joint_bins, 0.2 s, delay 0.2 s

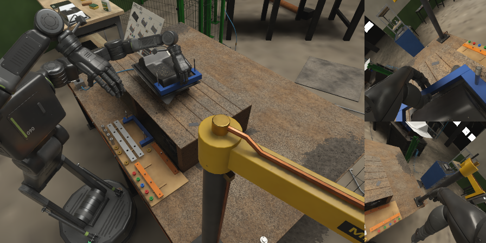R joints 130 3 -80 72 -90 101 -111, 431 71 639, -1 0 -100, 100 0 -1, 96, tips 15 -12 123, 21 106 124, 4 106 125, -13 107 122, -28 104 102. L joints 78 68 -61 60 105 -78 -49, 510 521 349, 0 0 -100, -79 62 0, 13, tips 15 -31 124, 24 -59 125, 6 -59 125, -10 -43 56, -22 -42 51. Torso joints 379. Base. Camera 885 -399 1090, -27 63 -73, 94 33 -5

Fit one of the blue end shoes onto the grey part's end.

128 128 128 128 128 128 128 255 128 128 128 128 128 128 128 128 128 128 128 128 128 128 128 129 125 126 126 124 127 131 1 129 128 129 128 128 128 128 128 128 128 128 128 128 128 128 128 128 128 128
